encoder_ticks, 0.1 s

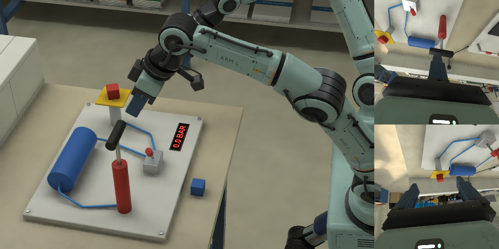R joints 24 16 49 92 -40 35 8, 501 -102 213, 64 29 -71, -42 91 0, 94. L joints -10 15 0 53 -23 78 1, 479 263 321, 46 0 -89, 0 100 0, 0. Torso joints 273. Camera 124 1263 1144, 18 -75 -64, -98 -22 -1
2325,2228,2609,3099,1592,2446,2135,94,1931,2222,2045,2650,1791,2932,2062,0,273

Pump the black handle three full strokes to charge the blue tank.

2383,2180,2635,3143,1656,2427,2089,94,1975,2243,2042,2663,1820,2809,2033,0,273
